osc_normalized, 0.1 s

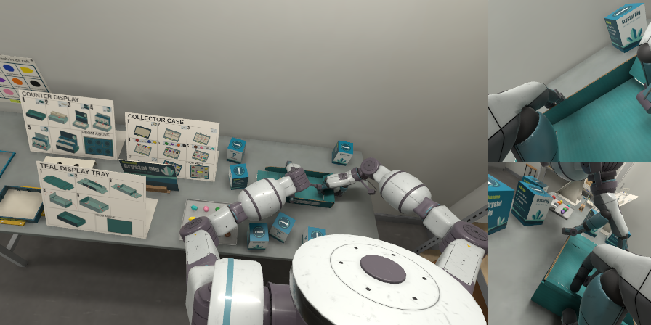R 660 -252 30, -4 9 -99, 5 99 9, 18, tips 24 31 134, 25 82 137, 8 57 78. L 695 -70 42, 2 -1 -100, -100 -1 -2, 119, tips 22 45 129, 34 -153 142, 6 -152 150. Base. Camera -90 224 1269, 58 -4 -81, 6 -99 9

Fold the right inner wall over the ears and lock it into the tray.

[0.000, 0.008, -0.007, -0.069, -0.002, 0.000, 0.95, 0.000, -0.056, 0.012, -0.012, 0.087, 0.044, -0.001, 0.007, 0.006, 0.000, 0.000, 0.000, 0.000, 0.000, 0.000, -1.00, 0.000, 0.000, 0.000, 0.000, 0.000, 0.000, 0.000, 0.000, 0.000, 0.000, 0.000, 0.000]
